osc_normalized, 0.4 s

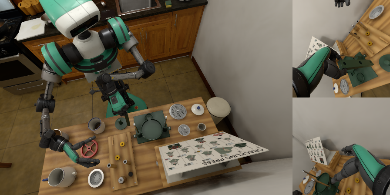R 591 -220 1102, 16 89 -43, 98 -18 0, 96, tips 15 -12 123, 21 106 124, 4 106 125, -13 107 122, -28 104 102. L 460 -6 1061, 11 32 -94, -95 31 0, 18, tips 16 -24 124, 15 -69 125, 6 -45 62, -10 -43 56, -22 -42 51. Base. Camera 835 -7 1762, -47 19 -86, 50 86 -9

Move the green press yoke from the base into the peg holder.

[0.000, 0.000, 0.000, 0.000, 0.000, 0.000, -1.00, 0.000, 0.000, 0.000, 0.000, 0.000, 0.000, 0.000, 0.000, 0.000, 0.000, 0.000, 0.000, 0.000, 0.000, 0.000, 0.000, 0.000, 0.000, 0.000, 0.000, 0.000, 0.94, 0.000, 0.000, 0.000, 0.000, 0.000, 0.000, 0.000, 0.000, 0.000, 0.000, 0.000, 0.000, 0.000, 0.000, 0.000, 0.243, -0.234, -0.003]
